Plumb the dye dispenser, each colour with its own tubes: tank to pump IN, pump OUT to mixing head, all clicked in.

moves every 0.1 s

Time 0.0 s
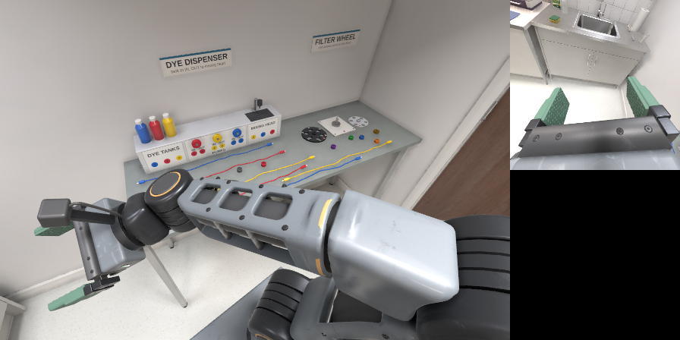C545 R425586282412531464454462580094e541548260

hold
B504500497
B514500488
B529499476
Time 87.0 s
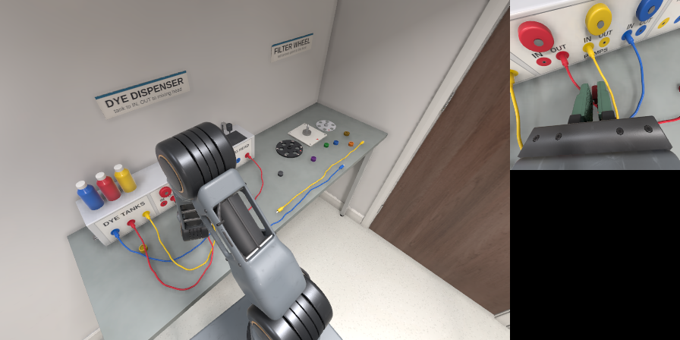C545 R439672373470556577587482547012e473564315

R439506493504478500500
R451511503503484500500
R465513510502490500500
R482509511501495500500
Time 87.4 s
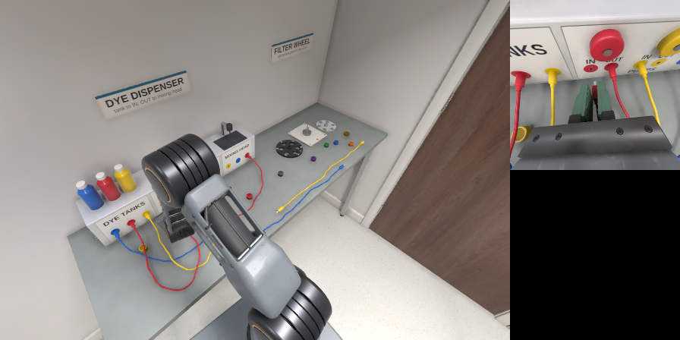C545 R419676373453553570573480565012e467571317

R493504507
R498501503
hold
hold
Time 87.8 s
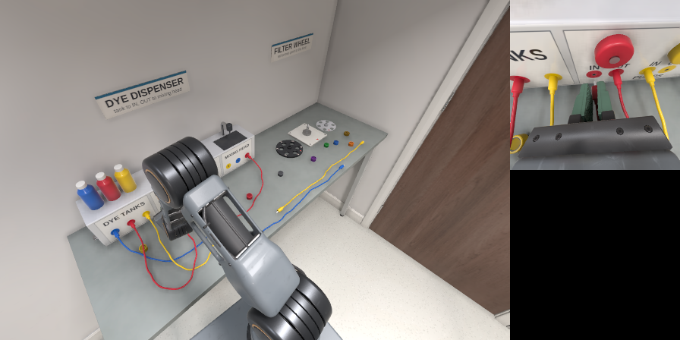C545 R417677375451553570572479566012e466572318

hold
R497500504500499500500
R494500507500497500500
R494501507
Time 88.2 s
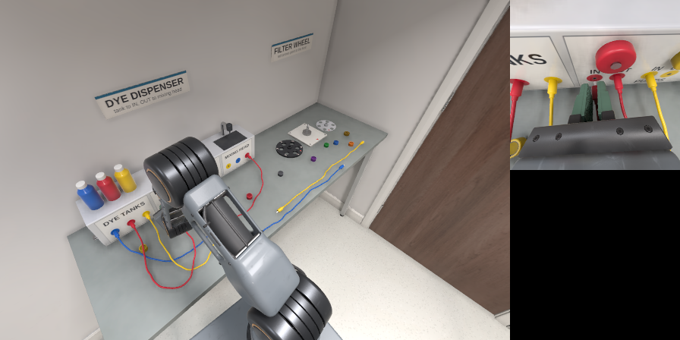C545 R415677376450553569571479567012e466573319

R496500505
R496499505501500501500
R494499506
R492498509502501502500
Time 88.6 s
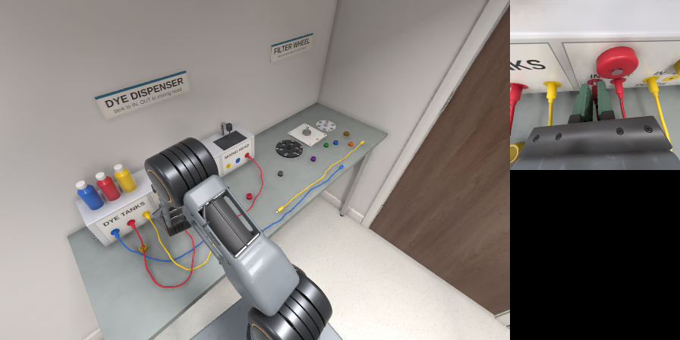C545 R414678378450553568571480568012e465574320

R490497511
R489497512503501502500
R487496514503501503500
R486496515
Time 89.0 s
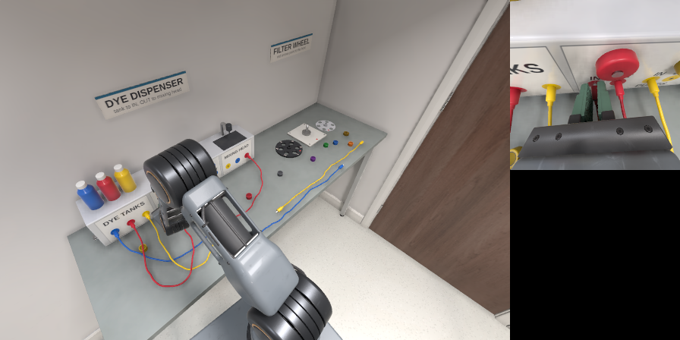C545 R413678379451553569572480566012e464575320

R485495515504500504500
R485494515
R489495511504499503500
R493497506502499502500
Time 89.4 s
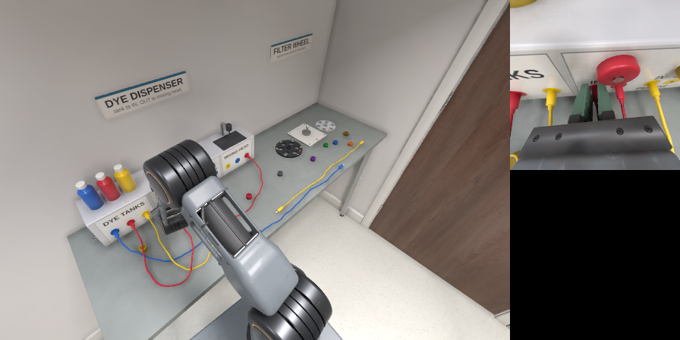C545 R412677380451552570572479566012e464575320

R498499501501500501500
R501500498500500500500
R502501497
R502501497
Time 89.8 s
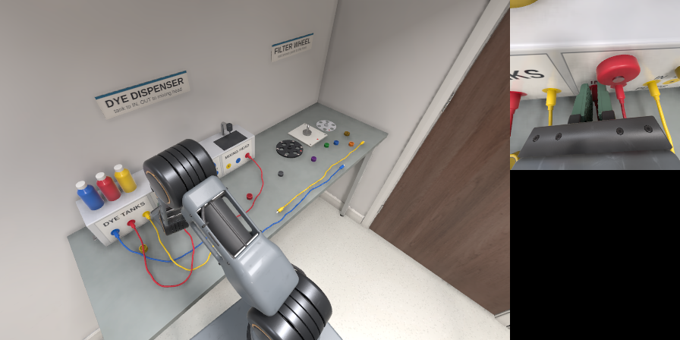C545 R413677379451552570572479566012e465575319

R503501497
hold
hold
R501501498499500499512
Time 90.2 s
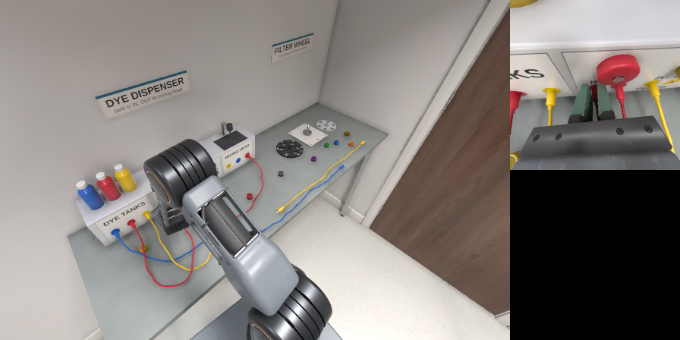C545 R413677379451552570572479566012e465575319

R500501499
hold
R500501499
hold
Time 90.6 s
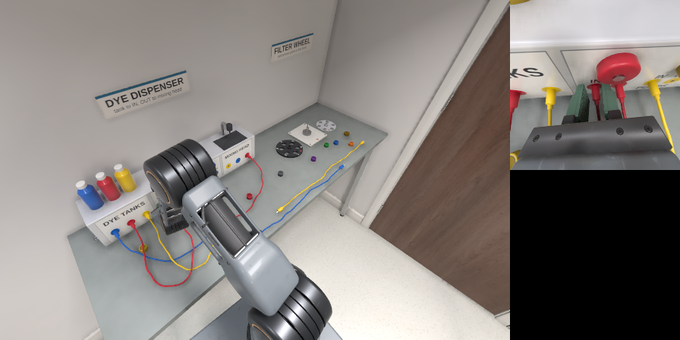C545 R413678379451553570572479566024e465575319

hold
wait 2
R511492492499499497500
R523486484498498493500
R535486484495495486500
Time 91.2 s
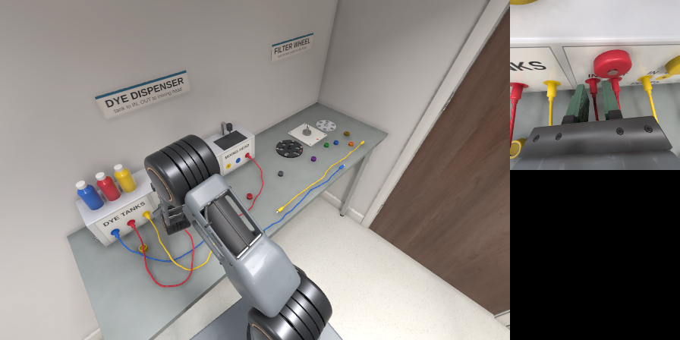C545 R417675376453556568570477567024e468570317

R542492490492492479500
R550497499489490475500
R553500504488490475500
R553502508486489478500
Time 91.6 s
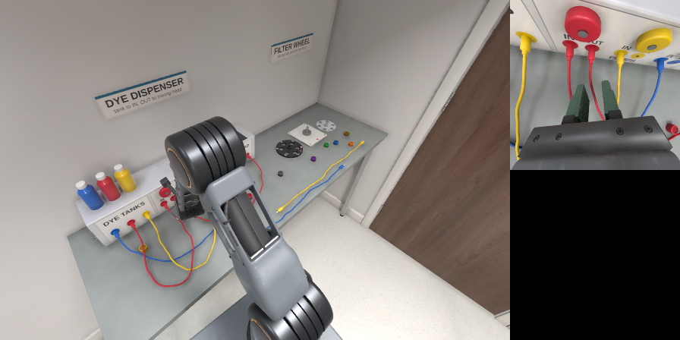C545 R436673374466577554552467579024e480560315

R552503509485489481500
R548503509486490485500
R540502507488490490500
R534502505488491493500
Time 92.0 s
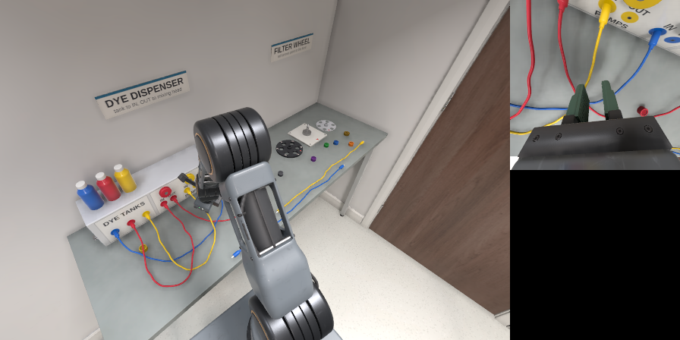C545 R455673378478592533532475591024e489557318

R534501505488491494500
R543502507485488494500
R553502508481484497500
R559501509479482501500
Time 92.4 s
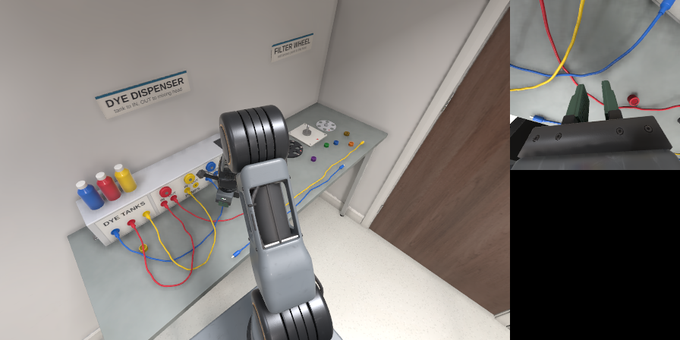C545 R472674380480598508514495599024e498559324

R558499509479481505500
R557499509481481510500
R554499508483482515500
R552499508486482518500
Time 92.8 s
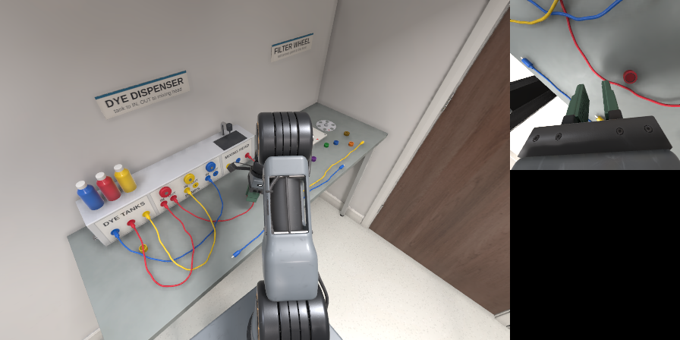C545 R496673384469592475486522597024e512568335

R549498509489482520500
R547499508492483522500
R546501508494484524500
R543505508497485524500
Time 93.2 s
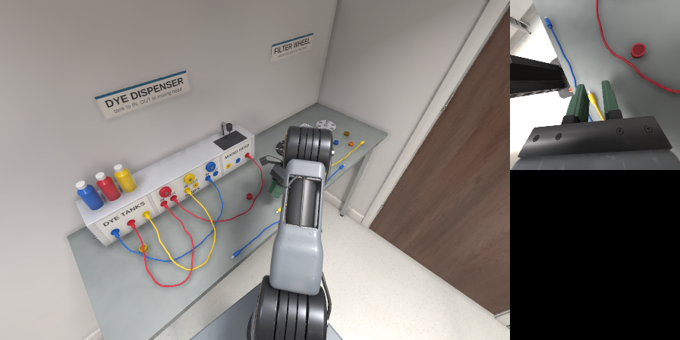C545 R516673388451575455456524587024e527583344

R541508508500485524500
R536512507502486523500
R530513506503488520500
R518510504503492513500
